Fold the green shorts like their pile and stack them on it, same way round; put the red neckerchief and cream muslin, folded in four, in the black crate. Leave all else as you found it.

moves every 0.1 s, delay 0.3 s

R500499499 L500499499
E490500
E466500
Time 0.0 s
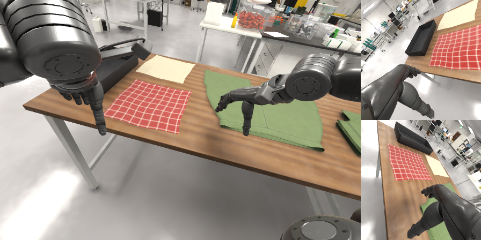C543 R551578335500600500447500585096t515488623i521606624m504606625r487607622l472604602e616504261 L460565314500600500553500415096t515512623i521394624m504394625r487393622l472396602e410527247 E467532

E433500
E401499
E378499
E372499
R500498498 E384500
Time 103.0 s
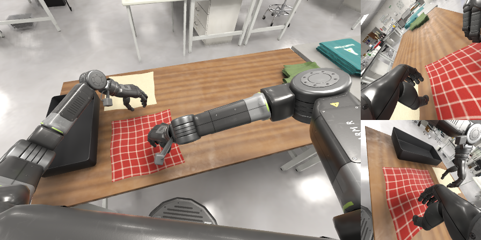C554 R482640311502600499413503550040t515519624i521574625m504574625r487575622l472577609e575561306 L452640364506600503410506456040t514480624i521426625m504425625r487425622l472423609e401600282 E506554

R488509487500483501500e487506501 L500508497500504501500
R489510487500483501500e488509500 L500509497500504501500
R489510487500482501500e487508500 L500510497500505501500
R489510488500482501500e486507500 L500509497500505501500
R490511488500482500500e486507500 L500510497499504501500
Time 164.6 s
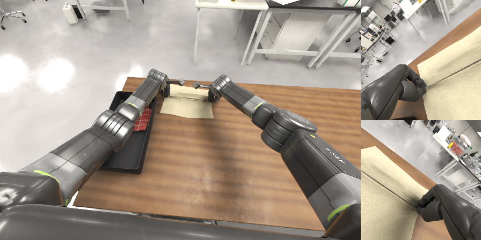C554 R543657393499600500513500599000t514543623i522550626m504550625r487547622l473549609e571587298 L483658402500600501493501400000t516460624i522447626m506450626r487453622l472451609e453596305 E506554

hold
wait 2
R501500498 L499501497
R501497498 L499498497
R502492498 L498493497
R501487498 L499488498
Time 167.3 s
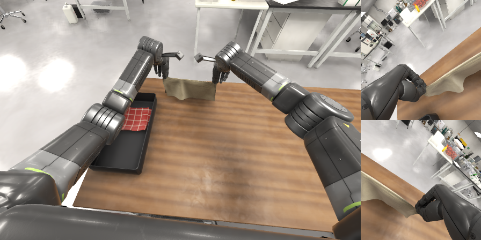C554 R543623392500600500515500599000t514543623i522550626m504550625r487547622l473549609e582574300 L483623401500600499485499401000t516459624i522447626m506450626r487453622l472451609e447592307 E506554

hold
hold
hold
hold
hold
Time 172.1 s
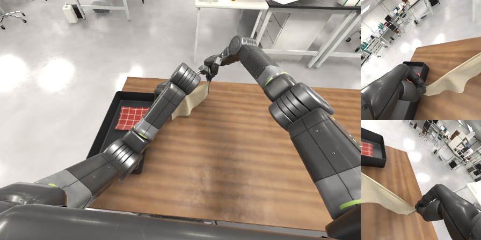C554 R537624396500600500435500576000t513545623i522548625m505551626r487547622l473549609e571571304 L491624357500600499565499424000t516459624i522447626m506450626r487453622l472451609e457612289 E506554

R503508494501499501500 L503509496e494501500
R505509492501499501500 L505510493502500501500e497503496
R507509490502500502500 L507509490502500502500
R509507488503500502500 L509507488503500502500
R511507486503500503500 L510507486503500502500
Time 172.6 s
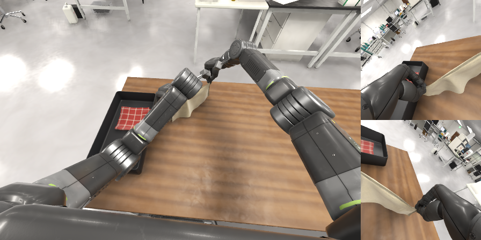C554 R538627395499600501435499576000t513545623i522548625m505551626r487547622l473549609e573573303 L492627356499600501565501424000t516459624i522447626m506450626r487453622l472451609e456613289 E506554

R510506486503500503500e525511487 L510507487503500502500
R509507487503500503500 L509508487503500503500
R509508487503500503500 L509508488503500503500e501503497
R509509488503500503500 L509509488503499503500e500502497
R509509488503500503500 L508509488503499503500e501502496
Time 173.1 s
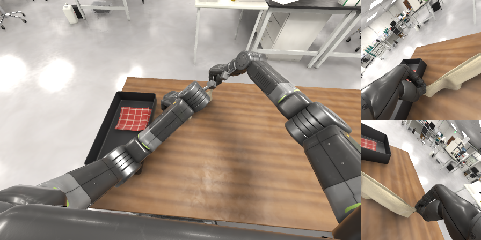C554 R542631390495600506435493576000t513545623i522548625m505551626r487547622l473549609e584580298 L496631351495600506565508424000t516459624i522447626m506450626r487453622l472451609e456616285 E506554

R509509488504500503500 L509509488503500503500e502503495
R509509488504500503500 L509509488504500503500e502503495
R508509489503500503500 L508509489504500502500e502503495
R507509489503500503500 L508510489503500502500e502503495
R508511489503500503500 L507511489503500503500e503503496
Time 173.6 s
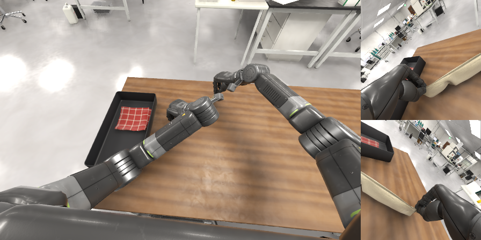C554 R547637384490599512436484575000t513544623i522548625m505551626r487547622l473549609e595587289 L501637345489599512564517425000t516459624i522447626m506450626r487453622l472451609e457617283 E506554

R507510489504500503500 L507511489503500503500e503502496
R508510490503500503500 L507510489503500503500e503502496
R507510489503499503500 L507510490503500502500e504502496
R508511490503500503500 L507511490503500502500e505502495
R507511490504500502500 L507511490503500502500e505501495
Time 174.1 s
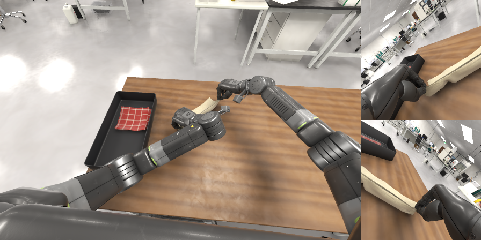C554 R551642380485597517437477574000t513544623i522548625m505551626r487547622l473549609e600591283 L505642341485597517563523426000t516459624i522447626m506450626r487453622l472451609e458618281 E506554

R507511490504500502500 L507511489504500503500e506501495
R507511489503500502500 L508511489504500503500e506501496
R507511489503500503500 L508511489503500502500e507502496
R507510490503500503500 L507511490502500502500e506501496
R508510490502500502500 L507511490502500502500e507501496
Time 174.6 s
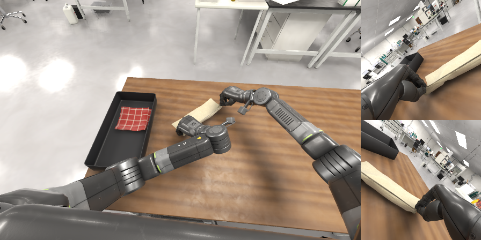C554 R555648375481595523438470572000t513544623i522548625m505551626r487547622l473549609e604597275 L509648336480595524562531428000t516459624i522447626m506450626r487453622l472451609e461619278 E506554

R508509490502500501500 L507510490502500502500
R507510489502500501500 L507509489502500501500
R507508490502500502500 L507508489502500501500
R506507491 L507507490
R505505493 L505505493501500501500
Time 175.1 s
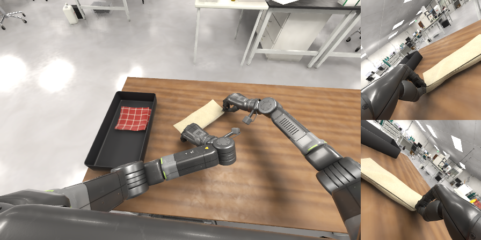C554 R559654370477594527439465571000t513544623i522548625m505551626r487547622l473549609e605601269 L513654331476593527561536429000t516459624i522448626m506451626r487453622l472451609e465620276 E506554

R503503494501500500500 L502503495e503498500
L501501497
R500500498 L500500499
hold
hold
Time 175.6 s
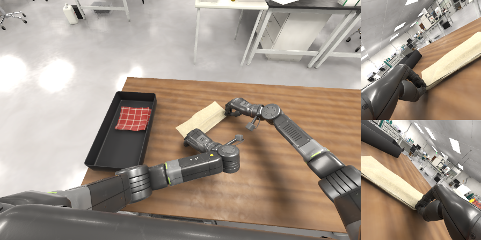C554 R561656368476593528439463570000t513544623i522548625m505552626r487547622l473549609e606603266 L516657328475593528560538430000t516459624i522448626m506451626r487453622l472451609e467620274 E506554

hold
hold
L498500500
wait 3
R499500499499500500500
R500500499499500499500 L500499499499500499500
R501500498498500498500 L501499498498500498500
R502499497497500497500 L502499497497500497500
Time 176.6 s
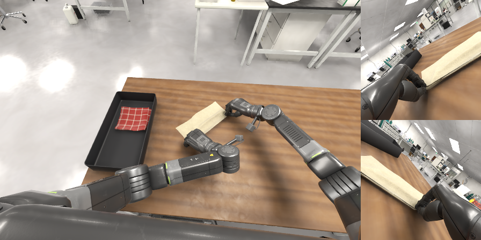C554 R562657368476593528439463570000t513544623i522548625m505552626r487547622l473549609e606603266 L516657328475593528560538430000t516459624i522448626m506451626r487453622l472451609e467620275 E506554

R502499496496500497500 L502499496497500496500
R503500495496500497500 L502499495496500496500
R503500495496500497500 L502499495496500497500
R502500496497500497500 L502499495497500497500
R501500497498500497500 L502499496498500498500
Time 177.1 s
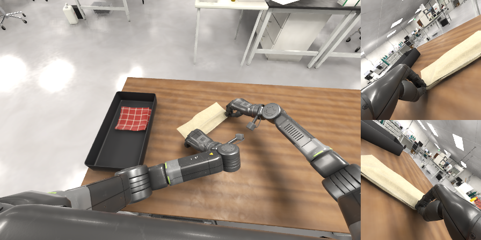C554 R563657366479595524438468572000t513545623i522548625m505552626r487547622l473549609e608601266 L517657327479595524562532428000t516459624i522448626m506451626r487453622l472451609e467620274 E506554

R500500498498500498500 L501499498498500498500
R500500498 L500499499
hold
hold
hold
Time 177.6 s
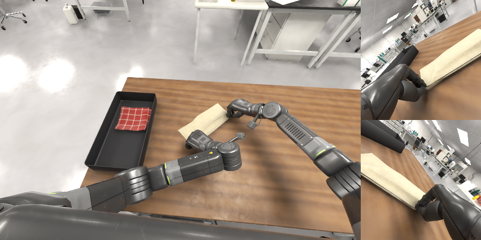C554 R564657365483597520437474573000t513545623i522548625m505552626r487547622l473549609e609599267 L518657325483597520563526427000t516459624i522447626m506451626r487453622l472451609e467621273 E506554

R499498500 L499497500500501500500e498499505
R498496501499499499500 L498495501499502500500
R497493502499499498500 L497492502499503499500
R496489504499500498500 L495490503498503498500
R495486504498500498500 L494487504498504498500
R495485504498500498500 L494486504498505498500
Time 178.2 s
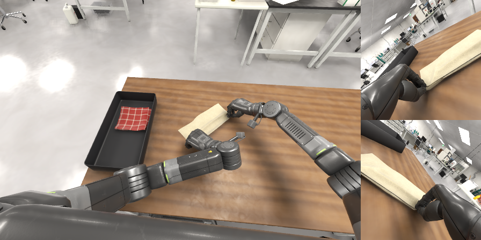C554 R564656365484597518436476573000t513545623i522548625m505552626r487547622l473549609e609598268 L518655326484597519561525425000t516459624i522448626m506451626r487453622l472451609e465620275 E506554

R494485505498500498500 L494486504498505499500
R494485505498500498500 L495486504498505499500
R494484505 L495486504498505499500
R495485504499500498500 L494486504499504499500
R495486504 L495486504499504499500e495499502
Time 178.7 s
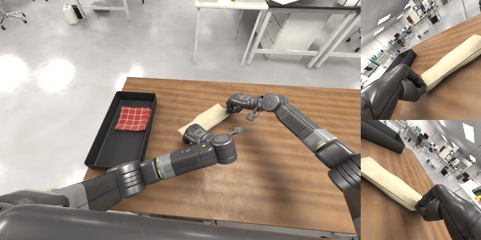C554 R562649367487598515436480574000t513545623i522548625m505552626r487547622l473549609e609595272 L516649328488598517556521420000t516459624i522448626m506451626r487453622l472451609e461620278 E506554

R495488504499500499500 L495488504499503499500
R496491503 L496492503499502499500
R497493502 L497494502500502500500
L498496500
hold
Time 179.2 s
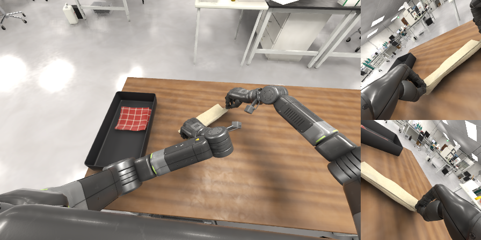C554 R560644370488598513436482574000t513545623i522548625m505552626r487547622l473549609e609592275 L514644330491598515551518416000t516459624i522448626m506450626r487453622l472451609e458620279 E506554

hold
L499499499
hold
hold
hold
R499499500
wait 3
R500500498 L500500498
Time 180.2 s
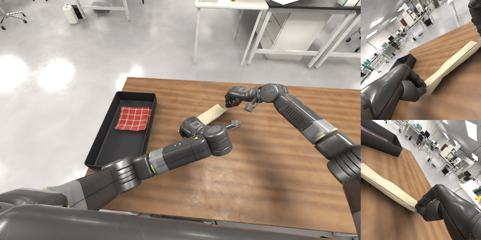C554 R560643370488598513436482574000t513545623i522548625m505552626r487547622l473549609e609592275 L514643330490598516550518415000t516459624i522448626m506450626r487453622l472451609e457619280 E506554

R501501497 L501502497
R502503495501500501500 L502504495501500500500
R503504493502500501500 L503505493502500501500e501500500
R505507492502500501500 L504507492502500501500e501500501
R506507492503500502500e507502490 L505508492502500501500e502500501
R506508491503500502500 L506509491502500501500e503500499
R506508491503500502500 L506509491503500501500e504500498
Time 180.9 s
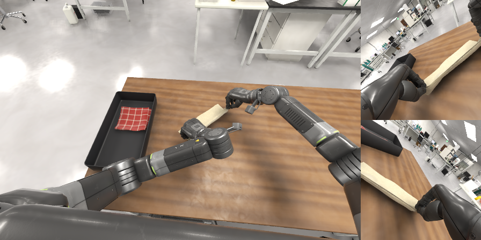C554 R561645368487598515436481574000t513545623i522548625m505552626r487547622l473549609e610593272 L515645329490598517550520416000t516459624i522448626m506451626r487453622l472451609e458620279 E506554

R506508491503500502500 L505508491503500501500e504500498
R506509492503500502500 L505508491503500502500e505501497
R505508492503500503500 L505509492503500502500e506501496
R505508492503500503500 L506509492504500502500e506501495
R506509491503500502500 L506509491504500502500e506500496
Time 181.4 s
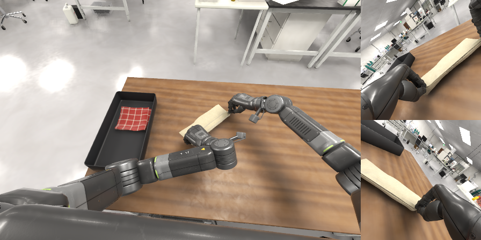C554 R564650364484597520437475573000t513545623i522548625m505552626r487547622l473549609e613595266 L518649325488597521550525417000t516459624i522448626m506451626r487453622l472451609e460620278 E506554

R506509492503500502500 L505508491503500502500e506500498
R505508492502500502500 L504508492502500501500e506500498
R505507493502500502500 L504507493502500501500
R504504495 L503505495
R502503496 L502504496501501501500
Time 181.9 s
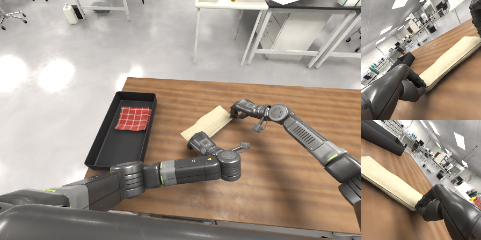C554 R567654361480595524438469572000t513545623i522548625m505552626r487547622l473549609e614598262 L521654322484595527549531418000t516459624i522448626m506451626r487453622l472451609e463620277 E506554

R500501498
hold
hold
Rt507534480
Rt506529484i497482491m500489494r500503500l499502500 L499499499t504467482i497522490m499509494r500498500l499498501
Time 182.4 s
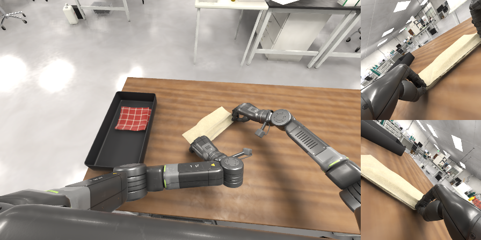C554 R569656359478594526438466571000t513545623i522548625m505552626r487547622l473549609e614600259 L523657320483594529548534419000t516459624i522448626m506451626r487453622l472451609e464620276 E506554

R500499500t504510495i499496497m500500497r500511501l498509501 Lt501486493i499506496m499498497r500492500l499491501
R501498500t502489501i500512500m500512499r500514501l498519501 L499498498t499507500i499493499m499487500r499480502l499485501
R501497500501500500500t503482502i499516501m501513499r500514500l500515500 L499497498t499514501i499486500m500483501r500487500l500483500
R501496500t503479503i498517500m501512500r501508499l501508499 L498496497t499518502i499487499m500485501r501492499l501491499e501503494
R501496499t501489501i499509500m500506500r500506499l502504499 L498496497t500511501i500492500m500493500r501496499l501494499e501504492
Rt500497500i500502499m500502500r500504500 Lt500503500m500499500
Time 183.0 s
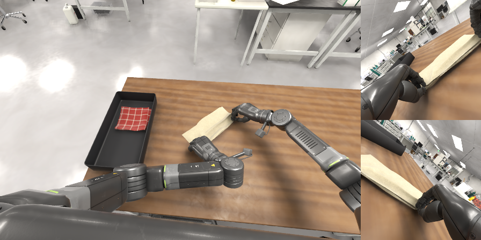C554 R569656359478594526438466571008t514537623i522558625m504561625r487560622l471565610e614600259 L523656319483594529548534419008t515463623i521441626m504440625r487437623l471437610e464620276 E506554

Rm500499500 Li500501500r500498500
Ri500499500l500501500
Rt500501500
hold
R500497499499500500500t500494500i500507500m500507500r500507500l500507500 L499497499t500505500i500494500m500494500r500494500l500494500
R500494499499501499500t500490500i500510500m500510500r500510500l500510500 L498494500499500499500t500510500i500490500m500490500r500490500l500490500
R501489500498502498500 L497490500498501498500e498502497
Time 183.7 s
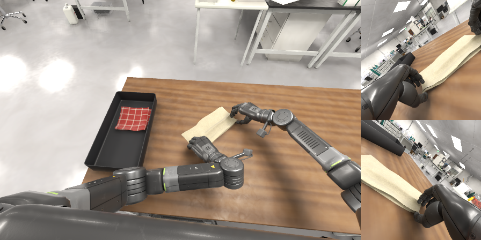C554 R570655359478594526438466571024t515527624i521566625m504566625r487567622l473569609e614600259 L522655319483594529548534419024t515473624i521434625m504434625r488433622l472431609e464621274 E506554

R502485500497502498500 L496486501497502498500t500505500e497504494
R503481500496503497500 L495484501496502497500e496504494
R500481499495504497500 L494481503495503497500e495503498
R499479500495505497500 L493481505495504497500e494501501
R498480499495506497500 L492480508495504498500e493499505
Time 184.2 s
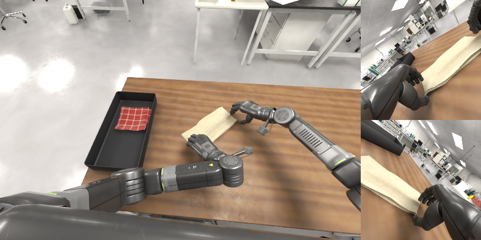C554 R571651359481595523439470574043t515518624i521576625m504576625r487577622l473578609e617595260 L522651319485595526547530417043t515482624i521424625m504424625r488424622l472421609e463622272 E506554

R498481499495507497500 L491481511496504498500e492496510
R497482498495508497500 L491482513496505498500e490494514
R496483498496508497500 L491484515496505498500e490493516
R496485498496507497500 L491486515496504498500e493496511
R496488498497505498500 L492488513497503498500e496498505
